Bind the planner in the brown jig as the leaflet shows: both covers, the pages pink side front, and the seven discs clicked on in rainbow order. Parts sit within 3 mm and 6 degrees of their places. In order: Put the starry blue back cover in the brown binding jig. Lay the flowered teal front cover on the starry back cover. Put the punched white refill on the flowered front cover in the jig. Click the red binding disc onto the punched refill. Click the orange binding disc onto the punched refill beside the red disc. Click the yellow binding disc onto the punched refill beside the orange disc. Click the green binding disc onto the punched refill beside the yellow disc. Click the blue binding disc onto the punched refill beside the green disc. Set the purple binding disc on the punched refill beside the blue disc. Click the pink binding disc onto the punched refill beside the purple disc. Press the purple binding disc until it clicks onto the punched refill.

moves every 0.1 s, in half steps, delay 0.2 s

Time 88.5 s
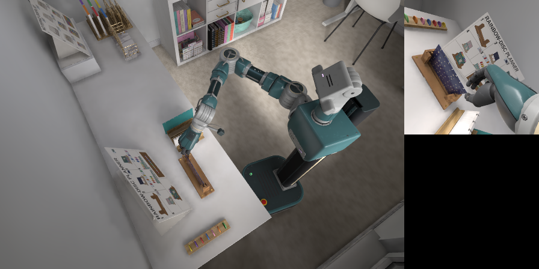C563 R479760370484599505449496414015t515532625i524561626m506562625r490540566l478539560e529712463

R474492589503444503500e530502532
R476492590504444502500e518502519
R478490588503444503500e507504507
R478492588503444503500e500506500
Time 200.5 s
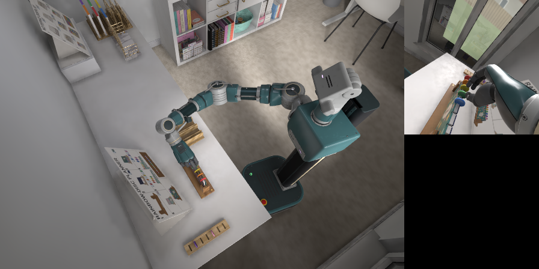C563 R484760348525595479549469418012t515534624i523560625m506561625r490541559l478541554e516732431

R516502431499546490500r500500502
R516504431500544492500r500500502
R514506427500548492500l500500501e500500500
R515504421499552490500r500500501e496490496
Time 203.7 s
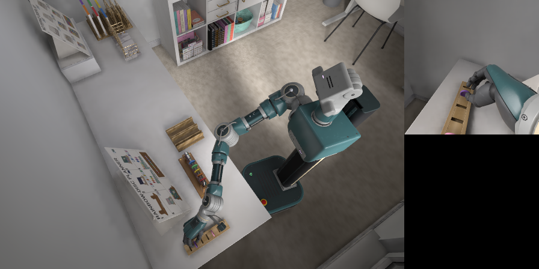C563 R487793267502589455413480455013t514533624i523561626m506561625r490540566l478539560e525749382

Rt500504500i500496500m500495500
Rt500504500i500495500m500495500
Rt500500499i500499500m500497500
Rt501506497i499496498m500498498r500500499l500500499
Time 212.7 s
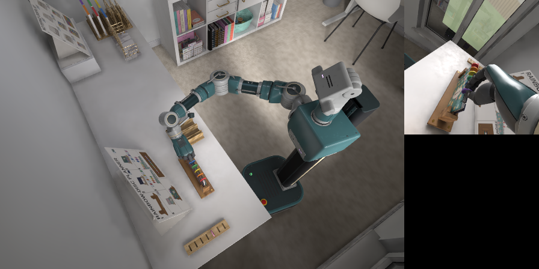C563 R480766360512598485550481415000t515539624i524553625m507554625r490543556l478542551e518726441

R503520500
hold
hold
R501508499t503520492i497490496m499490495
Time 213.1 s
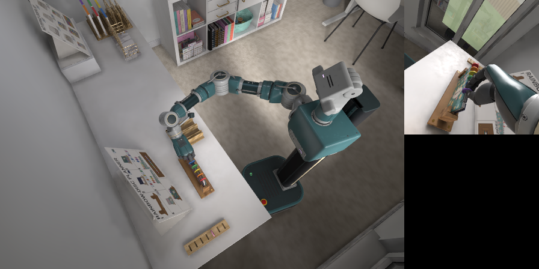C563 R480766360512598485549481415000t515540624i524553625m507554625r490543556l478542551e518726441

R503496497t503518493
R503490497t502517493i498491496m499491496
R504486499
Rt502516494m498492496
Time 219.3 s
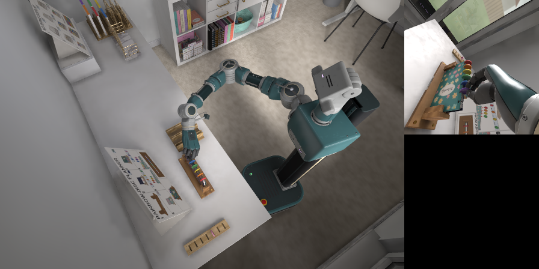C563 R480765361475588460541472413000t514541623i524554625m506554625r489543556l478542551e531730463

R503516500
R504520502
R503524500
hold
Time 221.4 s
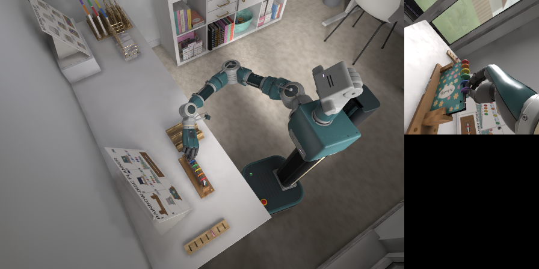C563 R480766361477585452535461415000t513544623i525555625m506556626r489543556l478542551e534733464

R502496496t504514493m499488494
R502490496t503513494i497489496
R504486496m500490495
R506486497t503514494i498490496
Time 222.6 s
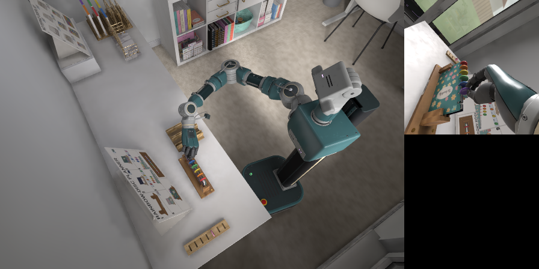C563 R480764361477585453535462414000t514542623i524555626m506555625r489543556l478542551e533732464

R503508497t500503499i500498499m500498499
R504504499t500499500i500501500m500501500
R504502499t500499500i499501500m500502500
Rt500498500i499502500m500502500e499494501
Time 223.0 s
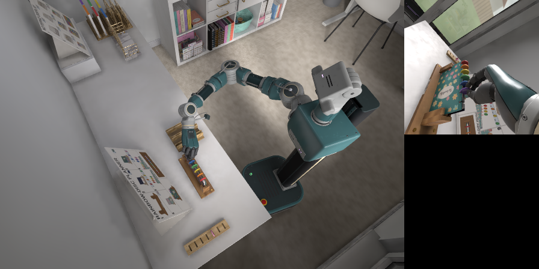C563 R479766361477585453535462414000t514542623i524555626m506555625r489543556l478542551e533733464

R501500499t500498500i500502500m500502500
Rt500497500i500503500m500503500
Rt501498500m500502500r500499501l500500501
Rt501497501r500498504l500499504
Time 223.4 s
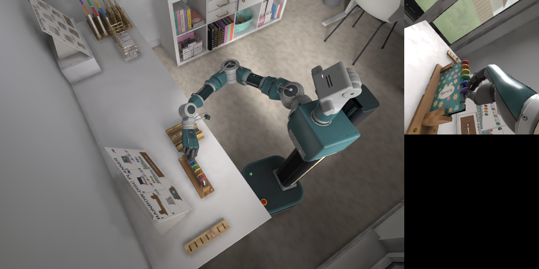C563 R480766361477585453535462414003t513539623i523557626m506557625r489543556l478542551e533732464

Rr500499503l500499503
Rt501498501r500499506l501498505
R503492497t501497500i500501499m500502500l501500503
R506470492500502497500r500500504l500501503
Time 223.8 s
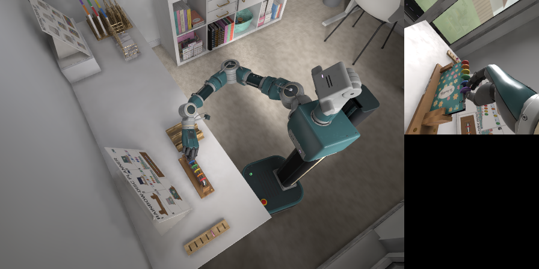C563 R480766361477585453535462414009t514536624i523560626m506559625r490541559l478541554e533732464

R509452478499510493500i500501500m500501500r500500502l500500502
R518458443498524483500r500500502
R528472412497536476500
R531482404497540473500r500499501l501500501e470470468
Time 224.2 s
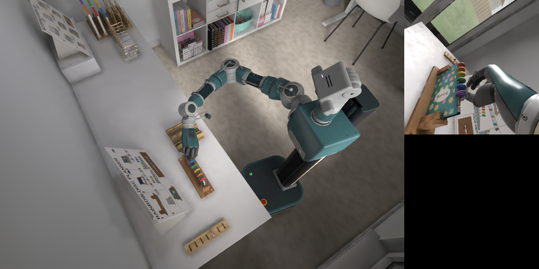C563 R480761359478586454531461413013t515533624i523561625m506561625r490541564l478540558e532730464

R529484411495540474500e468452465
R527490420495538477500l501499501e468446462
R526498427495534477500e469466455
R524502429497530479500e472502449
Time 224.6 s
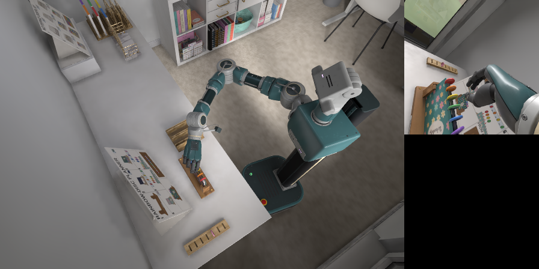C563 R486756340483589457498456410013t515533624i523561626m506561625r490540566l479540559e526723457

R526514419495534477500e474548437
R529528408494540473500e477578418
R531542401494544470500
R530554399494546470500
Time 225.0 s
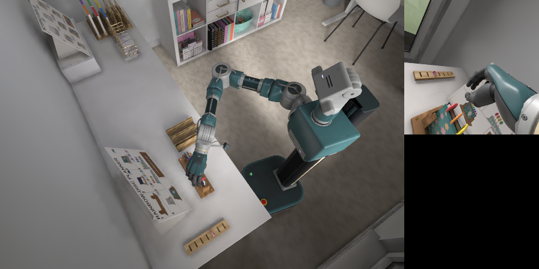C563 R491757324489590458470457415013t515533624i523561626m506561625r490540566l479539560e519723446

R530568399493546471500
R530578402494544473500
R529578408496542472500e526576389
R528576415495538474500e533562397
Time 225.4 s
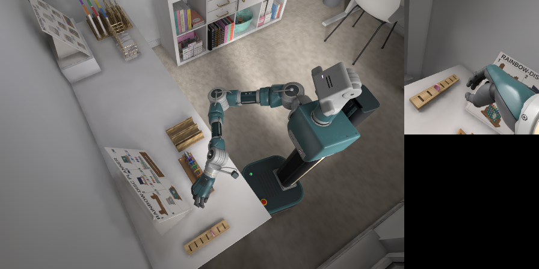C563 R497769303496590457436465432013t515533624i523561626m506561625r490540566l479539560e517743423

R521570437497528481500e533548424
R514562465499518490500e520528457
R506542486
R502520496
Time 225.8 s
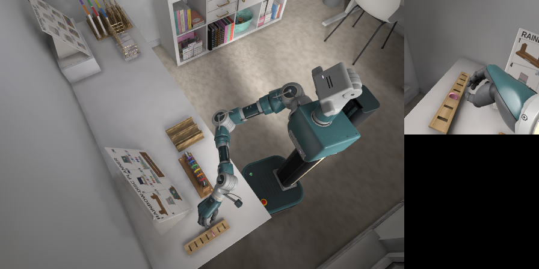C563 R503784285502589455415477452013t515533624i523561626m506561625r490540566l479539560e524756403

R501506499500500500500
hold
hold
R515504484
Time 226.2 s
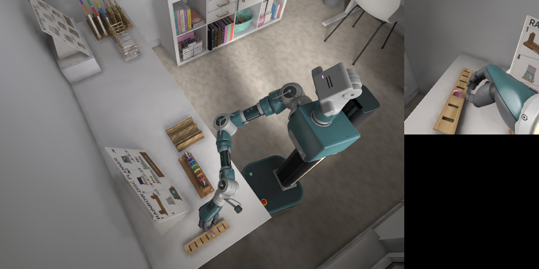C563 R503790284501589454413479455013t515533624i523561626m506561625r490540566l479539560e525758400

R524512470
R519522474
R509528489t500502500i500497500m500497500
R503522500t500504500i500495500m500495500
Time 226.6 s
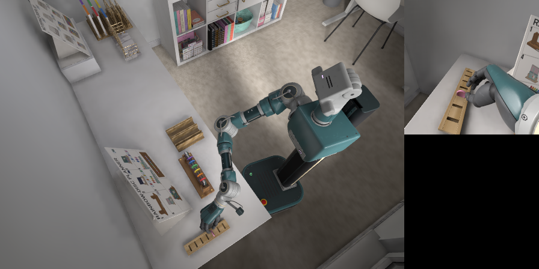C563 R506792280502589455413479455013t515533624i523561626m506561625r490540566l479539560e526760397

R501510501t500504500i500494500m500495500
Rt500504500i500494500m500495500
Rt500504500i500494500m500495500
Rt500502499i500498499m500499499
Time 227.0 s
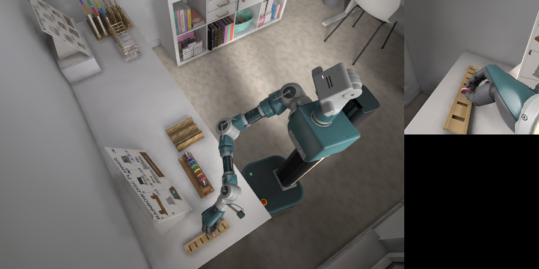C563 R506796279502589455413479456005t515536624i524556626m506556625r490540566l479539560e528762396

Rt501509496i499495497m500497497r500501498l500501498
Rt502515494i498493496m499494496r500500497l501500497
R503500497t502516494i498492497r500500497l501500497
Ri498492497r500500497l501500498
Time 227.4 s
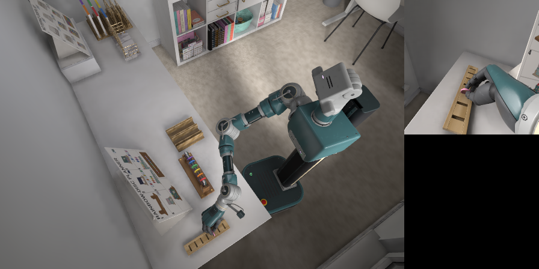C563 R506796279502589455413479456002t515537624i524554626m506554625r490540565l479539559e528762396

R503484500500498500500r500500497l500500498
R501458501r500500497l500500498e484476504
R496442517500492503500r500501497l500500498e474462519
R488440541504480507500t501509497i498494498m500497499r500501497l500501498
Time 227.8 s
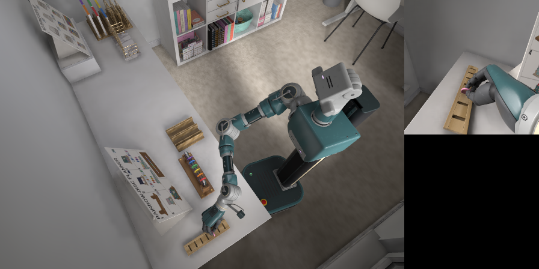C563 R507795279502589455413479455000t515539623i524554625m506553624r490540561l479539556e528761396

R480442561505470512500t501510497l500501498
R476440574504462513500t501512496i498493497m500496498r500501498l500501498
R474442578504458513500t502513495i498492496m500494497
R473440580505458514500t502514495r500501499l500501499
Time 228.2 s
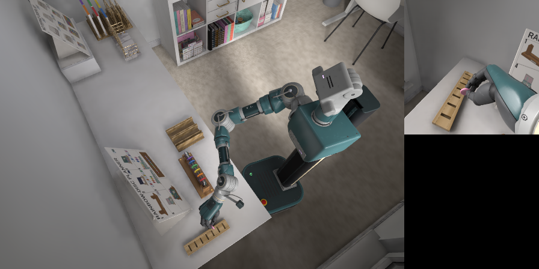C563 R504783287503590456421475444000t515539623i523553626m506554625r490541558l478540553e521752405

R474440581505456514500r500501499l500501499e479404590
R474438587505454514500r500501499e489402586
R471438589506454516500e501416578
R471440587505456514500e510450564
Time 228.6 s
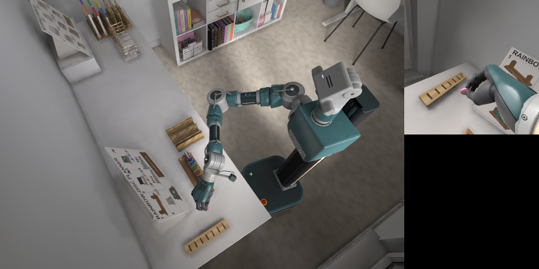C563 R498770304506592460445470422000t515539623i523553625m506553625r490542556l478541551e515735426

R471446584505456514500
R473454582505454514500
R475460582505454514500
R475470580505456514500
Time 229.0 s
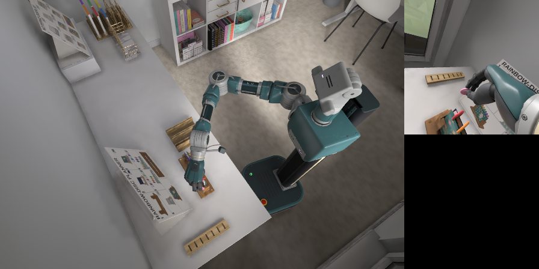C563 R491758324506594466476468408000t515539623i523553625m506554625r490542556l478542551e517723441

R477480575504458513500
R477492570504462513500
R479502568505464512500e501498504
R476512574507460513500e500500500
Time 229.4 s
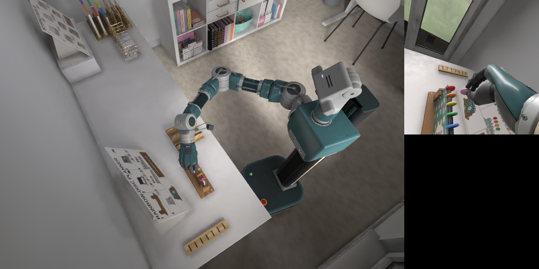C563 R485751341506595470510470405000t515539623i523553625m506554625r490542556l478542551e520724446

R474518578505458514500e500500500
R477526573505462512500
R481528559504470510500
R490534534504482507500
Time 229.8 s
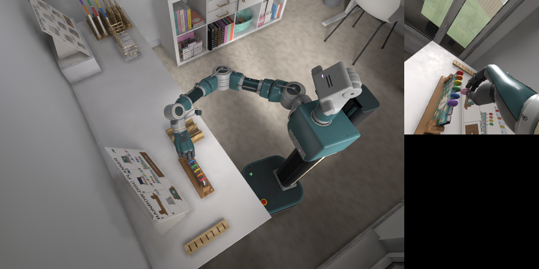C563 R480753357503596474540475412000t515539623i523553625m506554625r490542556l478542551e521725448

R498536513503492503500
R501524501t502509497i499495498m500496498r499501500
R501510499
hold
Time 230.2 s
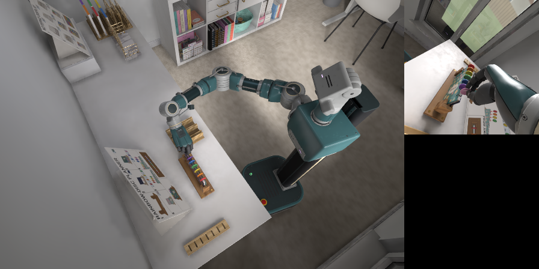C563 R477760366502597476554479418000t515539623i523553625m506554625r490542556l478542551e521727448

hold
hold
R506502500493510507500
R506504500485522514500
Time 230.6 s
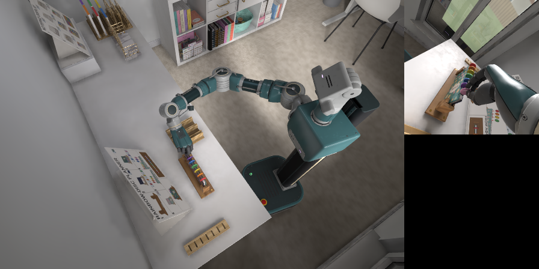C563 R477762366502597476554479418000t515539624i523553625m506554625r489543556l478542551e521727447

R507506505484528515500t502510496i499494498
R507506502484526515500
R506508500488516508500
R504512499t502509497
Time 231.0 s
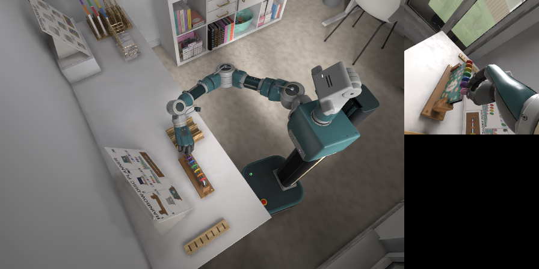C563 R477762366489594468542475413000t515539623i524554625m506554625r489543556l478542551e526729456

R500510497499500501500
R500506497
hold
hold
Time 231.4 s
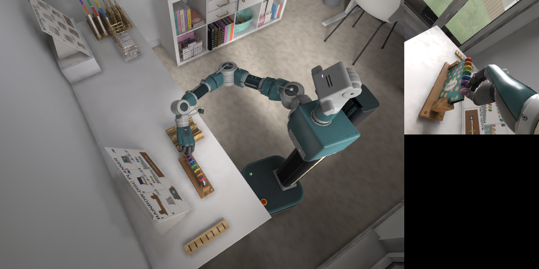C563 R476765366485593465539473412000t515539623i524553625m506554625r489543556l478542551e529731460

hold
R506504500497500506500t502513495i498493497m500495498
R506510500494500511500t502514495i498492497
R506514500t502515495m499494498e509504510
R504514502m499494497e504502504
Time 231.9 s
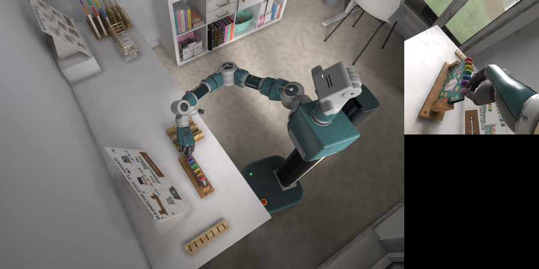C563 R477765366485592465539473412000t515539623i524553625m506554625r489543556l478542551e530731460

R503518500t503516494i497490496m499492496e501502501
R503520500t503517493i497488495m500490495
Rt504519492i497487495m500489495
hold
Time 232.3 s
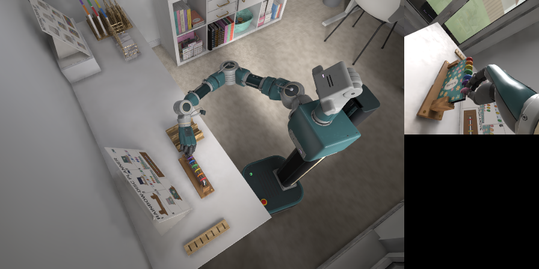C563 R477766366480590462540472413000t514541623i524554625m506555625r489543556l478542551e531732462

Ri497487494m499489494
hold
R503516500
R503506500
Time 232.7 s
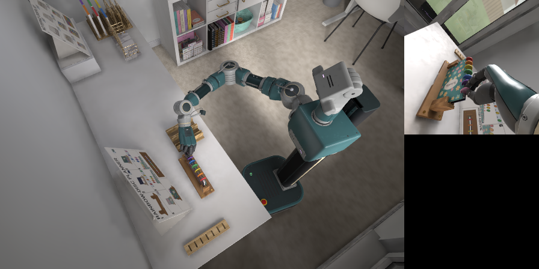C563 R477766366480590462540472413000t515541623i524553625m507555625r489543556l478542551e531732462

R501496499501500499500
R500496503492504494500
R500498506482508489500
R500500506485508492500t503512495i496491496m499493497
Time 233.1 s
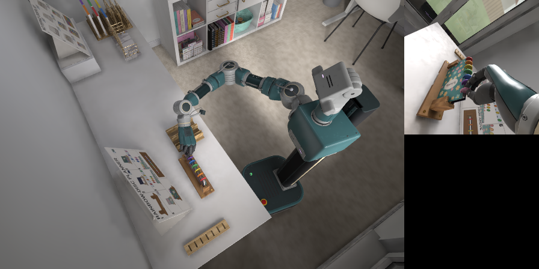C563 R477766366480590462540472413000t515541623i525553625m507554624r489543556l478542551e531731462

R501504501
R504508499500500500500
R504512499t503514495i498490496
R503516500t504516494i498489496m499491496
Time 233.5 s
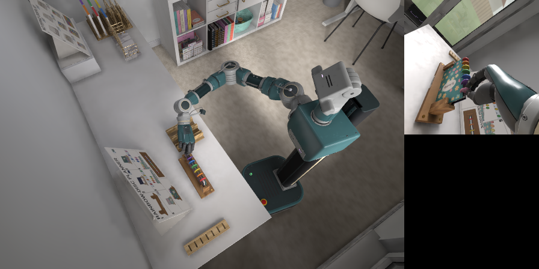C563 R476766367483587455534462414000t515540623i524553625m507554625r489543556l478542551e533734464

R504518502t504519492i497488495m499490495
Rt504519492
R504518499i496487494m498489495
hold
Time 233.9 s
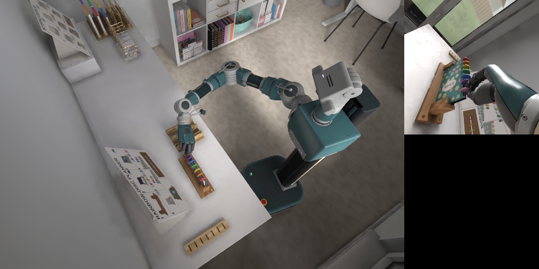C563 R476766368483587454535462414000t515541623i524553625m507554625r489543556l478542551e533734464

hold
R504506496
R503496494t505516494i498488495m501491496
R503490494t505515494i498489495
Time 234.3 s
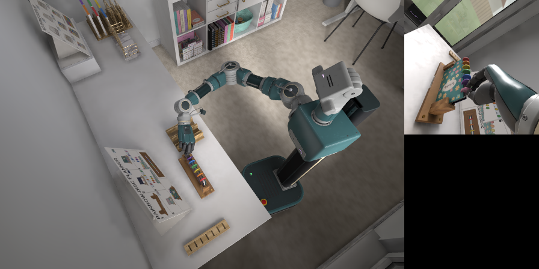C563 R476766368483587454535462414000t514541623i523553625m505554625r489543556l478542551e533734464

R504486496m500493496
R504486499t503509497i499493497m499496498
hold
hold
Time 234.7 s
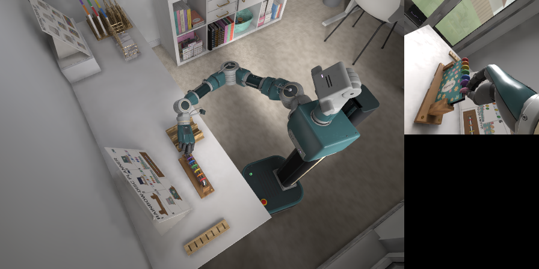C563 R476765367483588455535462414000t515540623i522553625m506553625r489543556l478542551e532733463

hold
R503492497
R504486499
R504486499
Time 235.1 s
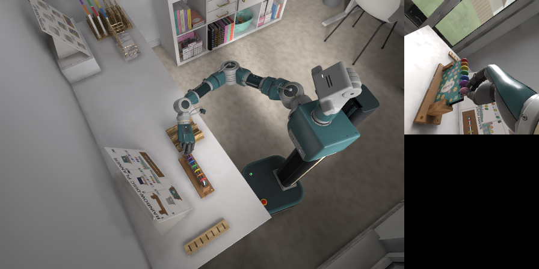C563 R476764367483588455535462414000t515540623i523554625m506553625r489543556l478542551e532733463

hold
R501498499
Rt502509497m500497499
hold
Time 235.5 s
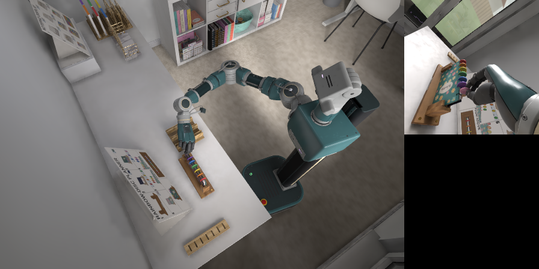C563 R477762367483588455535462414000t515540623i523554625m506553625r489543556l478542551e532732464

hold
R503502494508500512500
R502506490512502522500
R503508492509502516500
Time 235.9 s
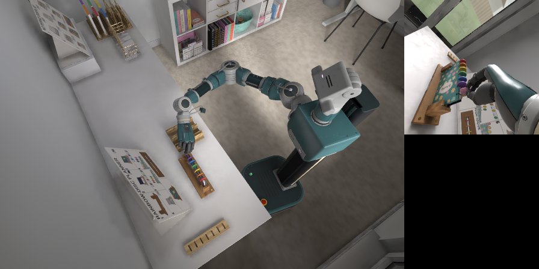C563 R476762367483588455535462414000t515540623i523554625m506553625r489543556l478542551e532733463

R503510497
R501510499
R503508497
hold
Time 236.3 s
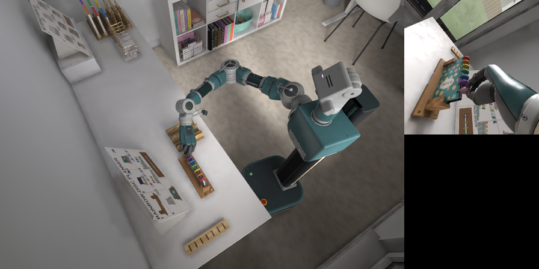C563 R476764366474588461537472412000t515540623i523554625m506553625r489543556l478542551e532732464

hold
hold
R503504500t502512495i498491496m500495497e500498500
R503510500t502513495m500494497e500498500
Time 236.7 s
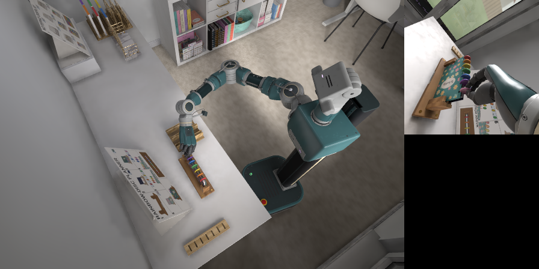C563 R476765366474588461537471412000t515540623i523553625m506553625r489543556l478542551e532732464

R503514500t502514495
R503516500
R503518500t503516494i498490496m500493497
R501520501t503517493i498488496m500491496
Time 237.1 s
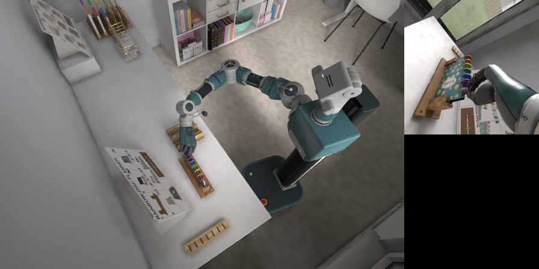C563 R476766366474588460537471412000t515540623i523553625m506553625r489543556l478542551e533732464

Rt503519492i498487495m499490495
R503522500
Ri496487494
Rt504518492m500489495
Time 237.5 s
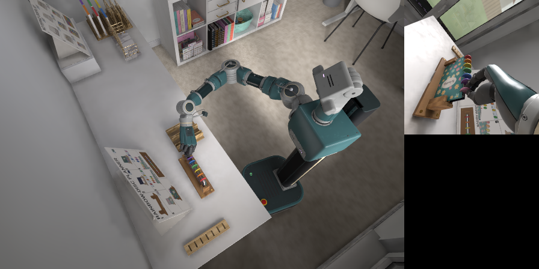C563 R476766366474588460537471412000t515541623i524553625m506554625r489543556l478542551e533732464

R503518500i496489495m500490495
R501508499t503516494i498490496
R503496497t503515494m501491496
R503490497t503514495i498490496m501491496
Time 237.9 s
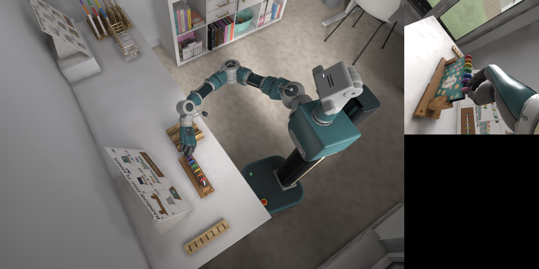C563 R476767366474588460537471412000t514542622i523554625m505554625r489543556l478542551e533732464

R503486497
R504486499t501509497i498494498m499495498
hold
hold
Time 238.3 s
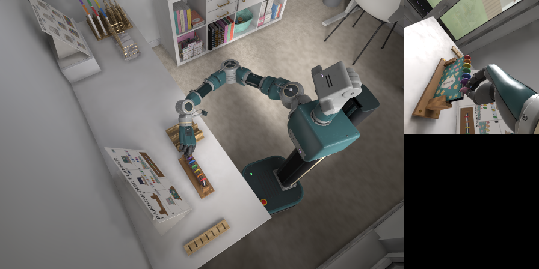C563 R476765366474588461537471412000t515541623i524554626m506554625r489543556l478542551e532732464

R501496499
Rt501511496i498493497
Rt500509497
hold
R504500499i499494498
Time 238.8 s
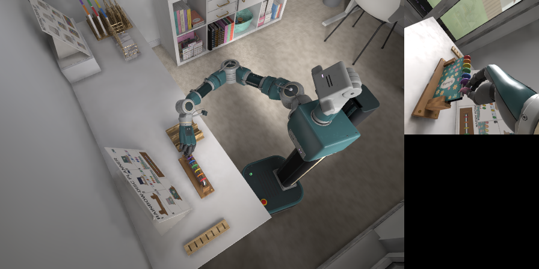C563 R476764366474588461537471412000t514540623i524554626m505554625r489543556l478542551e532731464

R503506500
R503508500t500505498i499497499m500498499
R501506499t500499500i499500500m500499500
R503504497i500501500m500501500
Rt500499500i500502500m500502500
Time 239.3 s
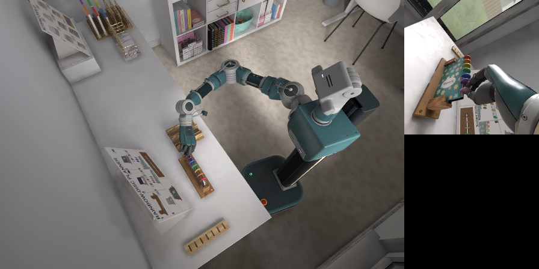C563 R476765366474588461537471412000t514540623i524554626m505554625r489543556l478542551e533732464

Rt500498500i500502500m500503500
Rt500498500i500503500m500503500
Rt500498500
hold
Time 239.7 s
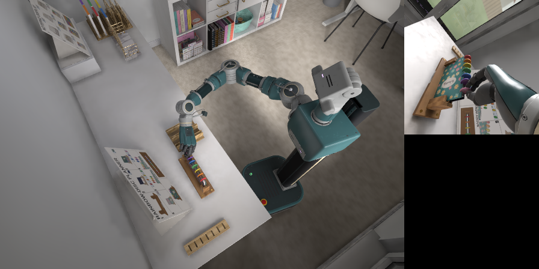C563 R476766366474588461537471412003t514538624i523556626m505556625r489543556l478542551e533732464

R501496499t501498500i500503500m500503500r500498503l501499504
R501478499t501498500r501497504l500499503
R503462497501496499500t501498501m501502500r500498506l501498505
R506460492507490493500r500499505l500500503
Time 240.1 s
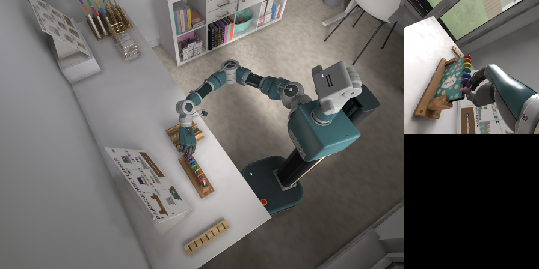C563 R476766366474588461537471412008t514535624i524559626m506558625r490542557l478541552e533732464

R508466485515484486500r500499503l500500503
R508474482518480484500t500499500r500500502l500500502e461478452
R509480481519480482500r500500502
R511486482518480484500l501500501
